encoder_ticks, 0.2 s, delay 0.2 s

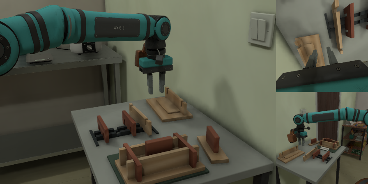R joints -36 14 83 0 82 -63, 663 437 116, 1 0 -100, -99 -15 -1, 32. Camera 448 -537 473, 14 93 -34, 99 -16 -3
1638,2210,2990,2046,2986,1335,32

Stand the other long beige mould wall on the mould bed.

1639,2123,3142,2048,2926,1307,32
